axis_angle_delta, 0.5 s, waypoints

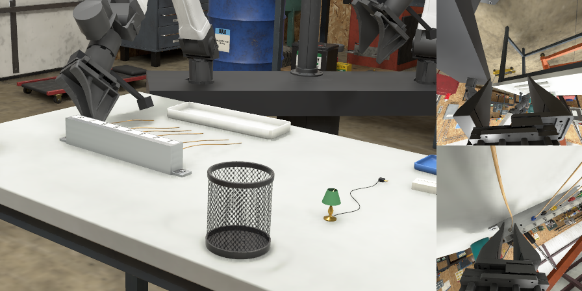R 565 -545 25, 77 -28 -58, 60 61 51, 20. L 270 68 109, 4 -62 -78, 97 21 -13, 75. Camera 1857 -494 389, -95 13 -30, 13 99 3

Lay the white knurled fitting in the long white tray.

right position: 0.2 -0.2 0.5; rotation: 0.68 -0.73 -0.01 19.6; gripper: 0.3
left position: 0.0 0.0 0.0
